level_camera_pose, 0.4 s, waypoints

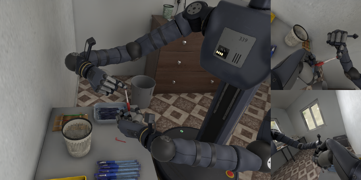R -2 390 564, 92 38 -4, 10 -34 -93, 0, tips 15 39 124, 16 54 126, 6 44 66, -10 41 59, -22 40 53. L 24 478 546, 0 5 100, 95 -33 1, 0, tips 18 -35 106, 19 -55 108, 6 -44 64, -10 -42 58, -21 -41 52. Camera 1263, 6 58 81, 99 -10 0
R499597391592538496510466407000t500500500i500500500m500500500r500500500l500500500 L506620386500505600595467501000t500500500i500500500m500500500r500500500l500500500

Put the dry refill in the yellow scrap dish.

R494578396592540496511466407000t501506498i501494498r500500501l500500501 L506620386500504600595467501000t501496499i501504498
